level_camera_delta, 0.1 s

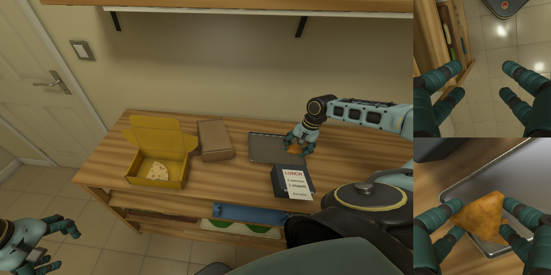R 380 536 443, 0 100 1, -79 0 61, 44, tips 19 -29 131, 19 31 131, -19 29 131, -19 -30 131. L -354 467 78, 14 99 8, -28 11 -95, 44, tips 18 30 131, 19 -30 131, -19 -30 131, -19 30 131. Base. Head -28 46. Camera 1472, 0 73 69, 100 0 0

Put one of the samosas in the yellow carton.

R461463489500501500485t500501500i500497499m500497499r500504499 L500500500500500500499t500500500i500500500m500500500r500500500
